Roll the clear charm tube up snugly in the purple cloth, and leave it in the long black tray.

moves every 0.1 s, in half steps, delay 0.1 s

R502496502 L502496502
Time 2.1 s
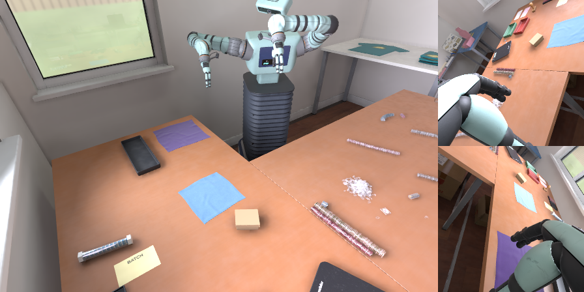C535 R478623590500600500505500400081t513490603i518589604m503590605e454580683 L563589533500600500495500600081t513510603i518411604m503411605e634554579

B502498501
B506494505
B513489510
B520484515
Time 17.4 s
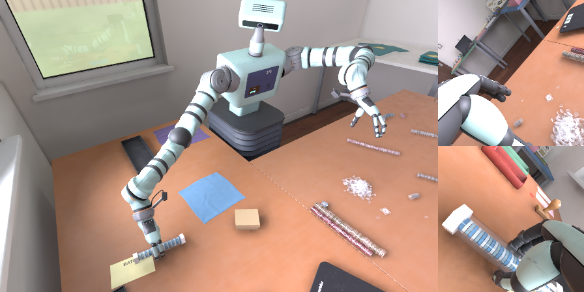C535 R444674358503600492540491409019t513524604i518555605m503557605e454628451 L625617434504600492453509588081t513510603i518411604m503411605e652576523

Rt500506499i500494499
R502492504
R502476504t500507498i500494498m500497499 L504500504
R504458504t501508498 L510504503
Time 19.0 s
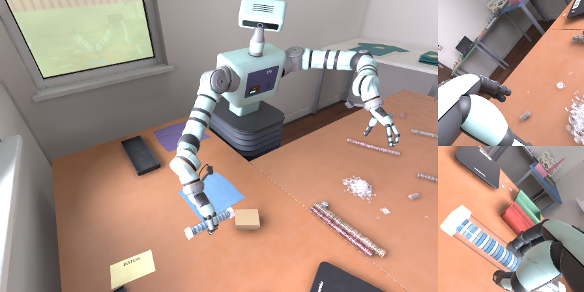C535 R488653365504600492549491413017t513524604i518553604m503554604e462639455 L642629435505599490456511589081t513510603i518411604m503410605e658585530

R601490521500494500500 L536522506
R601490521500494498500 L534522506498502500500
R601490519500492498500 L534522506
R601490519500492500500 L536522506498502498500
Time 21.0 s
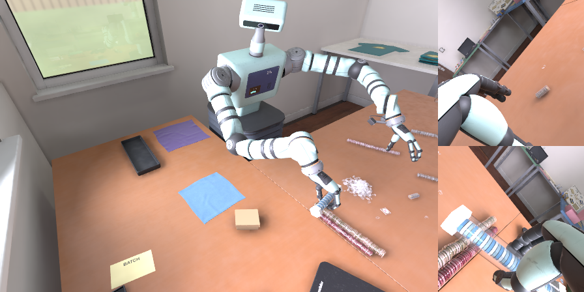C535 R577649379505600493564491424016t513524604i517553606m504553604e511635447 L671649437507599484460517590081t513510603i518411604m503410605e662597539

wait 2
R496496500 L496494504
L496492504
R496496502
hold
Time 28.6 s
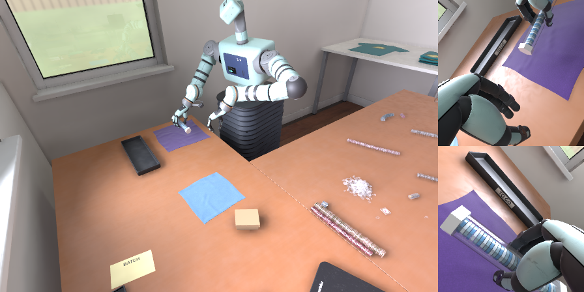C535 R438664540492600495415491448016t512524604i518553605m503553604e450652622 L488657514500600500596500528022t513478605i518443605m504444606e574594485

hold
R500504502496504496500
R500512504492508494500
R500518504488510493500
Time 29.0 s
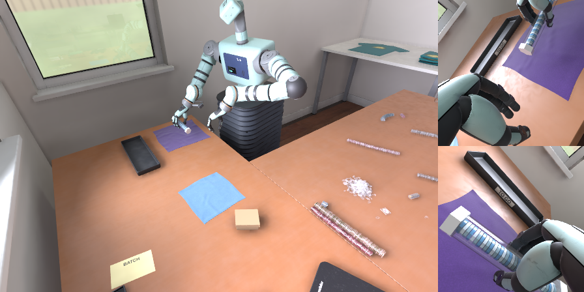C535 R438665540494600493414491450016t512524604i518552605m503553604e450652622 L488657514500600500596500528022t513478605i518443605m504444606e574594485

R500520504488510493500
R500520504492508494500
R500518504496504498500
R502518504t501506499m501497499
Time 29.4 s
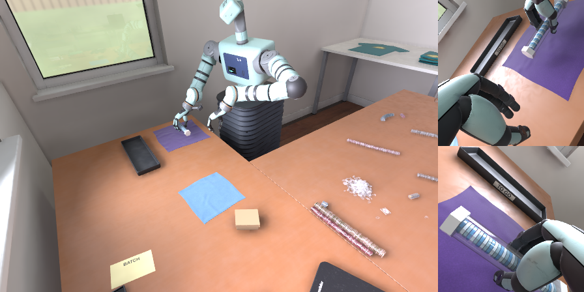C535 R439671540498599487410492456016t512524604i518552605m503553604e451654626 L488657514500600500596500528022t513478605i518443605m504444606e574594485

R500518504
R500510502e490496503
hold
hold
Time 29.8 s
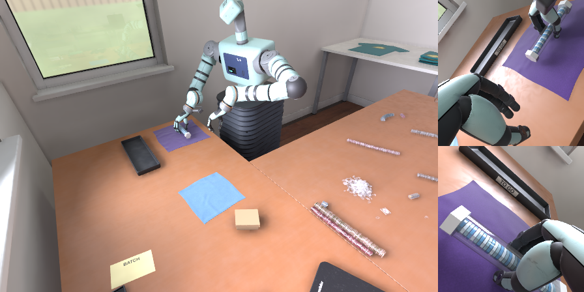C535 R439674540497599486410492456016t512524604i518552605m504553604e450655627 L488657514500600500596500528022t513478605i518443605m504444606e574594485

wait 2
Rt501505499m500498499
Rt500502500i500499500m500499500
Rt500499500i500501500m500501500
Rt500499500i500501500
Rt500498500i500502500m500502500
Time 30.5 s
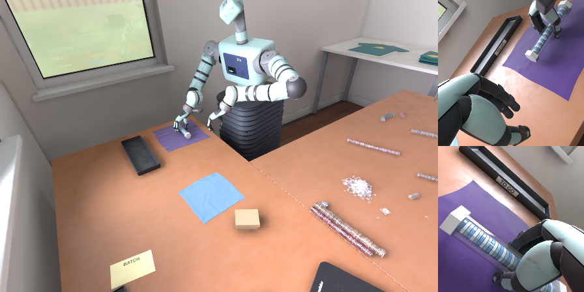C535 R439674540497599486410492456018t512523604i518554605m504554605e450654627 L488657514500600500596500528022t513478605i518443605m504444606e574594485

Rt500498500i500503500m500503500
Rt500494500i500507500m500506500
Rt500491500i500509500m500508500
Rt500491500m500507500
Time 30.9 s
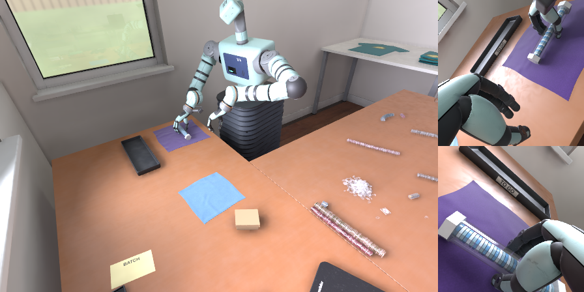C535 R439674540497599486410492456027t512519604i518559605m504559605e450654627 L488657514500600500596500528022t513478605i518443605m504444606e574594485

Rt501493500
Rt501499500
Rt500502500
hold
hold
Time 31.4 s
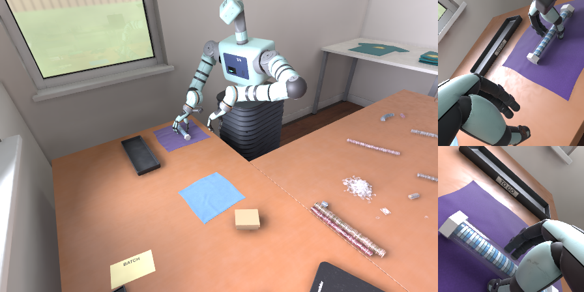C535 R439674540497599486410492456038t513513604i518564605m504564605e450654627 L488657514500600500596500528022t513478605i518443605m504444606e574594485

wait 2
R500494502 L500498504
R500478502 L492502508
R500460504 L485506517
R503454516500496500500 L475512525
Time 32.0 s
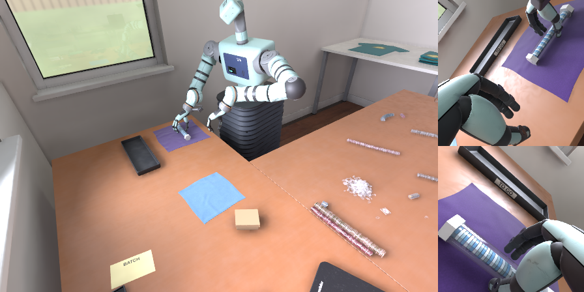C535 R439671540498599486410492456038t513514604i518564605m504564605e450654627 L487657515500600500596500528022t513478605i518443605m504444606e573595485

R506458530504492500500 L470516530
R511476552506486500500e494506532 L466518534e446528501
R514496571508478500500 L464520536
R516506579510474501500 L464520538
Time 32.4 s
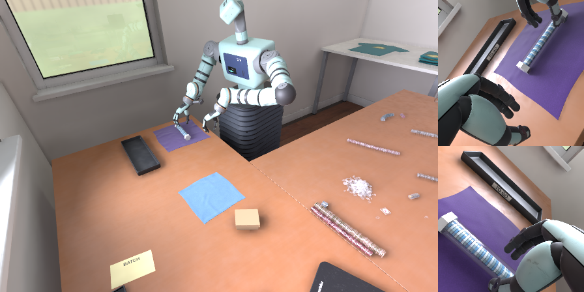C535 R440665548499599489414493449038t513514604i518564605m504564605e450656629 L480662521500600500596500528022t513478605i518443605m504444606e564601485

R516508581512474501500 L466520536
R516508579512476499500 L470516530
R516508573510478499500e486496569 L473514525
R513506557508482500500 L481510519
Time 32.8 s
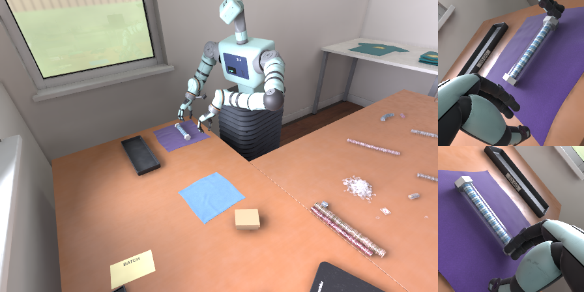C535 R444667565500600496426497433038t513514604i518564605m504564605e449658645 L473666528500600500596500528022t513478605i518443605m504444606e553608487

R508504540506488500500 L489504515
R505500520504494500500 L496500506
R502498506 L500498502
hold
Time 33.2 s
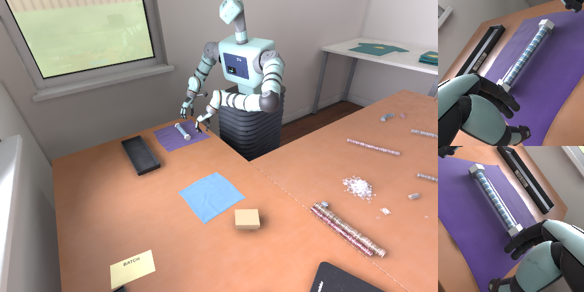C535 R445668572500600500431500427038t513514604i518564605m504564605e447657655 L470668530500600500596500528022t513478605i518443605m504444606e549610489

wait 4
R502498500 L502496502
hold
hold
hold
R502512500t500505500i500495500m500496500 L502514500
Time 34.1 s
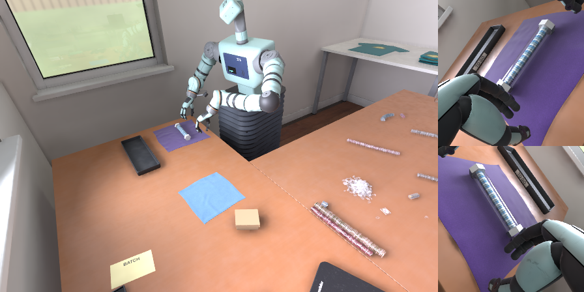C535 R445668572500600500431500428038t513514604i518564605m504564605e447657654 L470668530500600500596500528022t513478605i518443605m504444606e549610489

R504528500 L504530500
R502528500i500495500 L504528500
R500520502t500504500i500496500m500496500 L502518500
R502516502 L500516502
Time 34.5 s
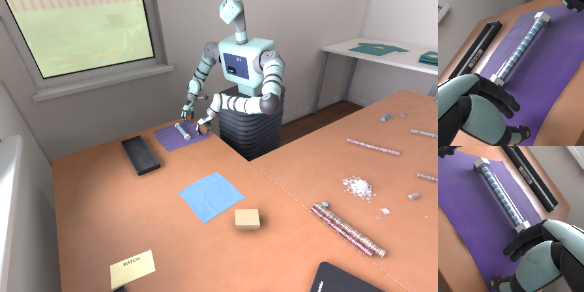C535 R446672572500600500431500428029t513518604i518560605m504561605e447657656 L471673530500600500596500528022t513478605i518443605m504444606e550614490

R502514502t501500500i500499500m500501500 L500512502
Rt500504499i500497499m500499500 L502506502
Rt500499500i499500500m500501500 Lm500499500
R500504500t500503500i500498500m500499500
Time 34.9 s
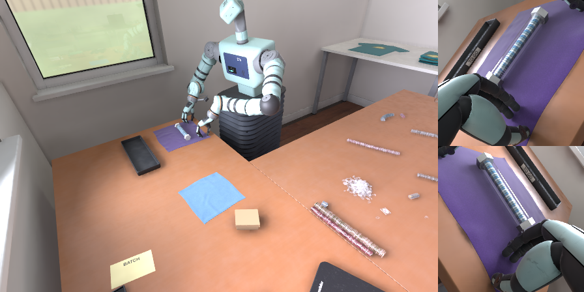C535 R446675572500600500431500428024t513521604i518557605m504559605e447657658 L471675530499600500596501528021t513477604i518443605m504444605e550615490

Rt501506499i500496499m500498500
Rt501507499i500495499
Rt501506499m500497500 Lt500502500m500499500
Rt500505499i500496499m500498500 Lt500500501i500501500m500500501
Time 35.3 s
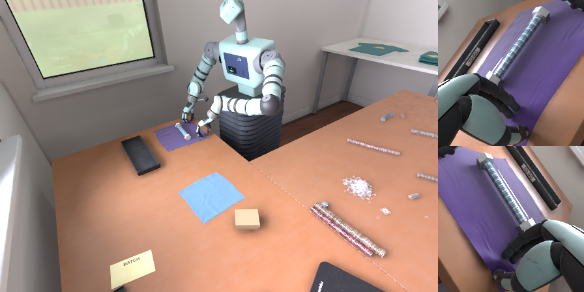C535 R446675572500600500431500428016t513526603i518553604m504557604e447657657 L471675530500600500596500528021t512477604i518444605m504444605e550615490

R498500500t500508498i499494499m500497500 L498502500t500496500i500504500m500504500
R496498498t501509498i499493499m500497500 L496498498i500504500
R496496496m500497500 L494498496t500495500i500505500m500505500
R496496494t500505499i500495499m500497500 L492498498t500496500i500505500m500505500
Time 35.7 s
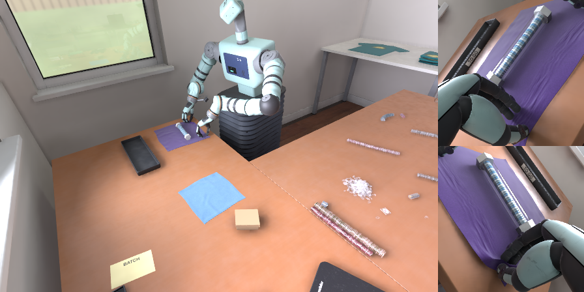C535 R445675571500600500431500428003t514534601i517547603m504552604e447657657 L470675530500600500596500528016t512475604i518446605m504447605e549615490

R496496494t500506498i500495498m500497499 L494498498t500496500i500504500m500505500
R496496494i500494498m500497499 L494498498t500496500i500505500m500505500
R496496496t500507498m500497500 L494498498t500496500i500505500m500505500
R496498496 L494498498t500496500i500505500m500505500
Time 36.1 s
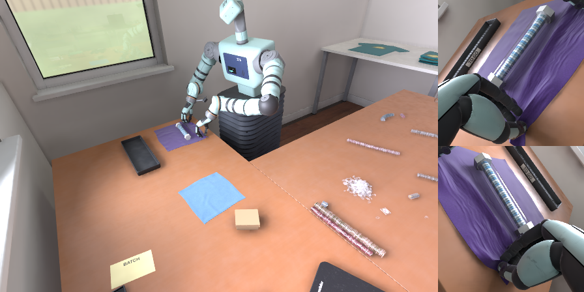C535 R444675570500600500431500428000t514535602i517546604m504549603e446656656 L468675529500600500596500528005t512470604i518452605m504452605e548615490

Ri500493498m500498500 Lt500496500i500505500m500505500
Rt501508497m500498499 Lt500495500i500505499m500505500
Ri500492497m500498499 Lt500494500i500506499m500505500
Rm500497499 Lt500495499i500503499m500501499
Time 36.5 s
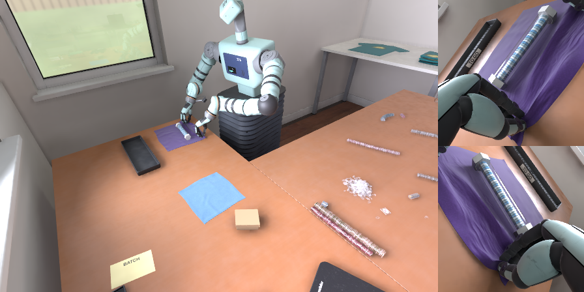C535 R443675569500600500431500428000t514535602i518546604m504547604e446656656 L468675529500600500596500528000t512468605i518456606m504458606e548615491

Ri499492497m500498500 Lt501489496i499508497m500504497
Lt502482493i498512495m501507496
Rt501509497 Lt502478492i498514494m501508497
Ri499492497m500498499
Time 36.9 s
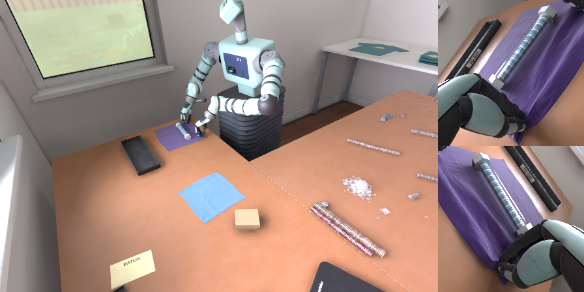C535 R443675569500600500431500428000t514535602i517546604m504546604e446656656 L467675529500600500596500528000t512469606i518458605m504459605e548615491

R500492500 L500494500
R498484498i500491497 L498488500
R496480498t501509496 L496484498t502477491
R496480500t501510496e490494493 L498482498e492482496
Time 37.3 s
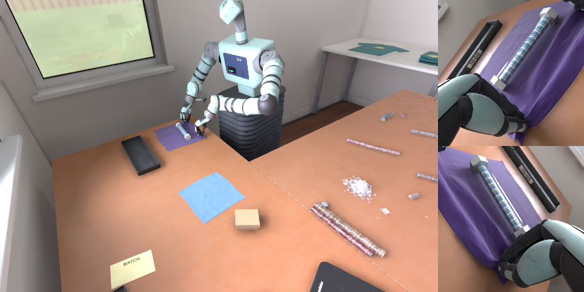C535 R443673569500600500431500428000t513535603i518546605m504546603e446656655 L467673529500600500596500528000t513469606i517458605m505460606e548614490

R498486500m500498499 L498486500e494486496
Ri499491496 L500492502
hold
hold
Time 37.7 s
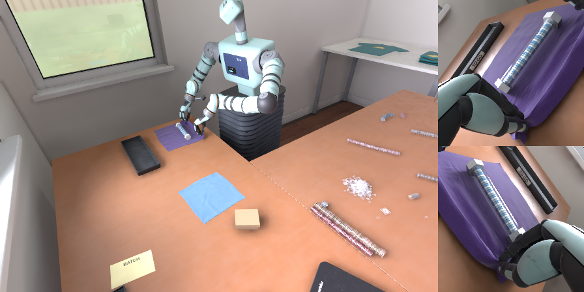C535 R442671569500600500431500428000t513536602i518546605m503546603e445655654 L466672529500600500596500528000t513469606i517458605m505460606e547612490

hold
R492482496504500496500 L489486491500500496500
R480468491510500491500 L475474481501500490500
R467470484513500487500 L463470476505500486500
R459476476515500485500 L456472472507500482500
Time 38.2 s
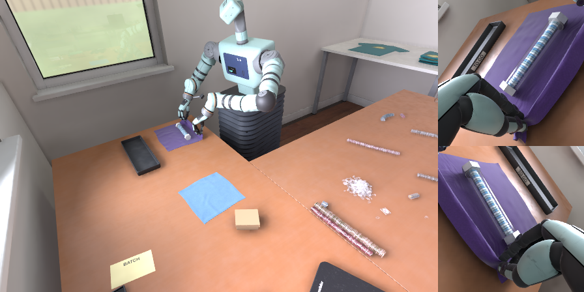C535 R440668568503600503431504428000t513536602i518546605m503546603e443655650 L464669526503600500596497528000t513469606i517458605m505460606e544609490

R456482472517500485500 L452478472507500478500
R459488474517500483500 L452486472507500476500
R461496476519502483500 L457494474507500476500
R465504478519502483500 L461502478507500476500
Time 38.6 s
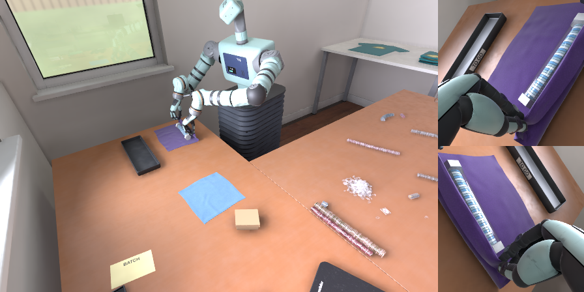C535 R431665562515597516433522429000t513536602i518546605m503546603e438650639 L454665520520598506594479527000t513469606i517458605m505460606e533602492

R471510481517500485500 L467510482507500478500
R477514485513500487500 L475514483505500480500
R483518489511500487500 L481518487505500482500
R485522491511500489500 L483522491505500484500
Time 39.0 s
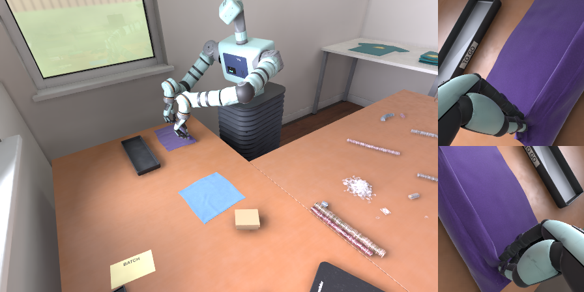C535 R424668558527592529436540434000t513536602i518546605m503546603e435644630 L447667516537592511589461526000t513469606i517459605m505460606e522602498

R488518493510500491500 L488520493503500486500
R492514494508500494500 L492516494501500490500
R498506498m500498500 L496508498500500494500
L500502500500500498500
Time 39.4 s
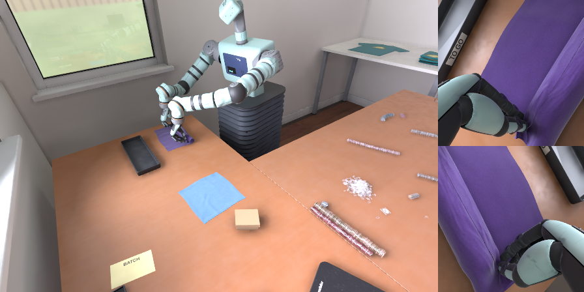C535 R422672556534587536440550437000t513536602i518546605m503545603e435642626 L444672514547587514584451524000t513469606i517459605m505460606e515605505

hold
Ri499490496 L504496502
Rt501510496
Rm500498499
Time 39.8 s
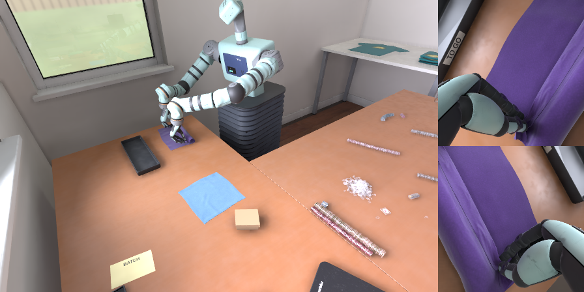C535 R422672556534587536440550437000t513536602i518546605m503545604e435642626 L443673514548587514583450524000t513469606i517459605m505460606e514606506

Lt502478491
Rt501505498i499495498m500501500 Lt501484494i500507497m499502497
Rt500495501i499503500m500507501 Lt500497498i501495500m499491500
Rt500488502i499509501m500510502 Lt500506498i501487501m499485499
Rt500487502i500510500m500509501 Lt500508499i501484501m500485500
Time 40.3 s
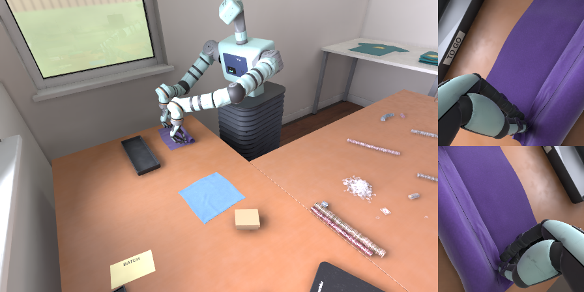C535 R422672556534587536440550437001t513534603i518547605m503549604e435642626 L443673514548587514583450524000t512469605i517458605m504455605e514606505

Ri500507500 Li501486500m500491500
Ri500503500m500502500 Li500494499m500497500
Rt500499500 Lt500501500i500499499
R500496500
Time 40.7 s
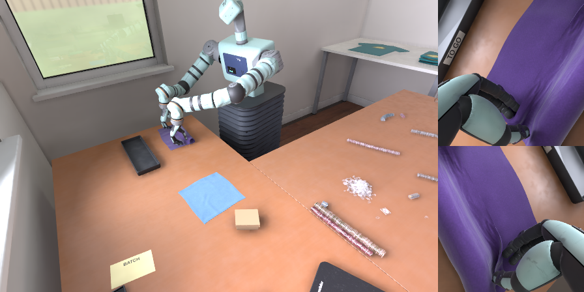C535 R422672556534587536440550437020t513523604i518556605m503556605e435642626 L443673514548587514583450524021t512477605i518444606m503444605e514606505

R496494496 L496494498
R492490494 L492490494500500502500
R494480496496500504500 L494480496498500506500
R498468500492500508500 L500468498497500512500
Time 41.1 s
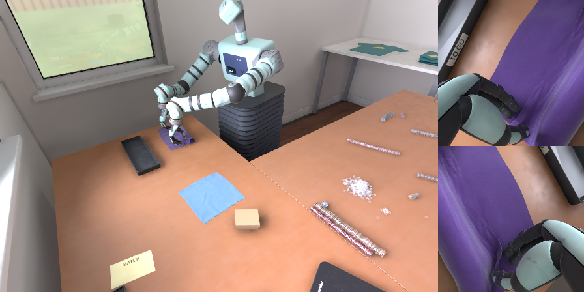C535 R420671555534587536440549437020t513523604i518556605m503556605e434641625 L442671513547587514584451524020t512477605i518444605m503444605e513605506

R504462504487500511500 L506462502495500516500
R510462507483500515500 L510462505493500520500
R517462509479500519500 L515462511491498526500
R522466507477502519500 L519466517494496530500
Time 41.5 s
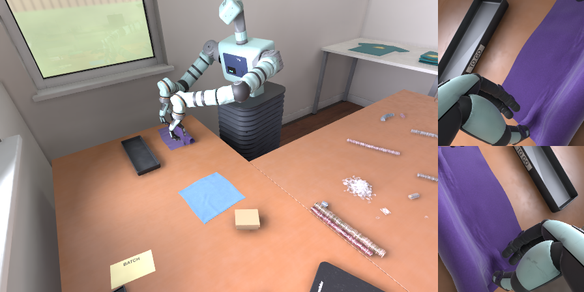C535 R421664556525593526435536433020t513523604i518556605m503556605e433642629 L442664514535593510589464527020t512477605i518444605m503444605e519602501

R528476507473508511500 L521476523502492530500
R530484506470514504500 L521484527510486530500
R530490504470518502500 L522492531514484529500e547512480
R534496502470518502500 L524496533513484527500
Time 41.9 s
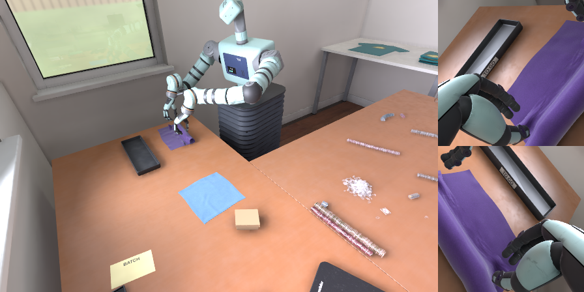C535 R426660556518598503428516433020t513523604i518556605m503556605e436647636 L446660519511598514593485533020t512477605i518444605m503444605e530601493

R536498502470518502500 L524496535513482527500
R538496504468518500500 L524496535513482527500
R538496504468518500500 L524496535514482529500
R536496502470516502500 L522498535514484529500
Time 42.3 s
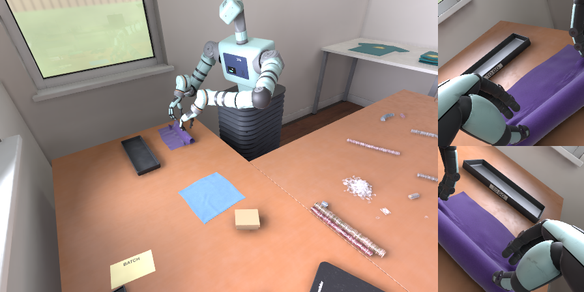C535 R434660556516596478419500441020t513523604i518556605m503556605e443654643 L450660526488596524589500545020t512477605i518444605m503444605e540606490

R534496502472514501500 L520498531511484525500
R528498503476514501500 L518498529509486522500
R522498501482510501500 L513498521507490516500
R514496501488506501500 L509498514505494510500
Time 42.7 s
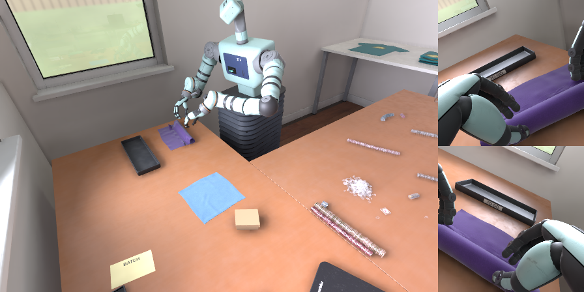C535 R440659555511590458413488452020t513523604i518556605m503556605e452660650 L454659533468590529583512555020t512477605i518444605m503444605e548616491

R506498502 L504498506502498506500
hold
hold
hold
Lt504499500i500497501m500499501
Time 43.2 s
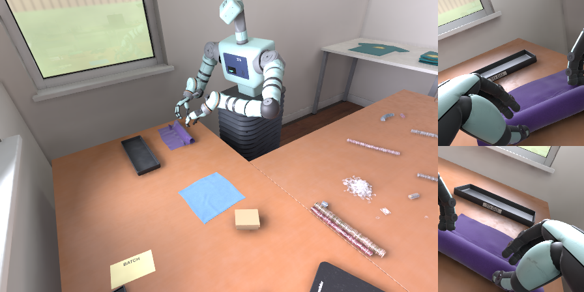C535 R441659555510589455412486454020t513523604i518556605m503556605e454661651 L454659534464588530581514557020t512477605i518444605m503444605e551620492

Lt524488497i501480501m500489503
Lt539472487i503459494m500466503
Lt538458474i504450483m500443491
Lt517452464i503457476m500447483
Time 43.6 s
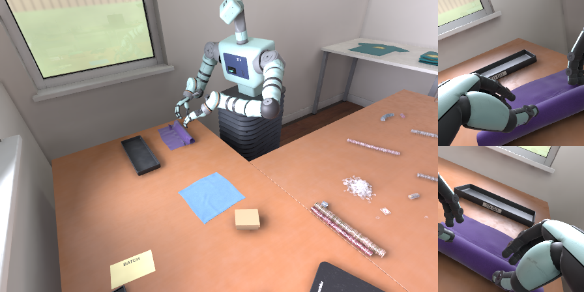C535 R441659555510589455412486454020t513523604i518556605m503556605e454661651 L454659534464588530581514556030t544460599i520415604m503421610e551620492

Lt497460469m500463479
Lt489475480i501489490
Li501496496m500492492
Lt494497499m501496496
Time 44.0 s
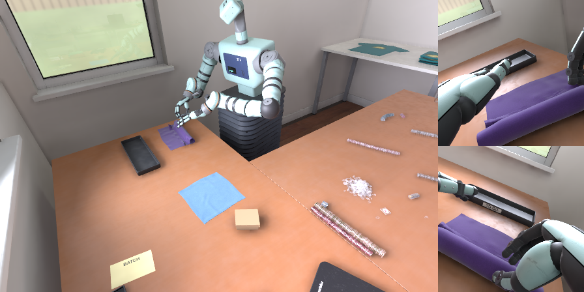C535 R441659555510589455412486454020t513523604i518556605m503556605e454661651 L454659534464588530581514556024t551415563i522381583m503374589e551620492

Rt503501500i500503501m500501500 Lt497499500i500499499
Rt522511498i501519501m500511503 Lm500499499
Rt539527488i503544492m500532503
Rt539542474i504550483m500556492
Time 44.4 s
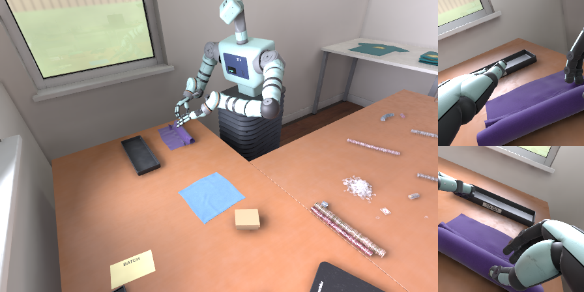C535 R441659555510589455412486454024t526528604i518568607m503562607e454661651 L454659534464588530581514556025t547413562i522380581m504371586e551620492

Rt518549464i503538481m501555482
Rt495542467i502520486
Rt488525480i501510492
Ri501507493m500508493
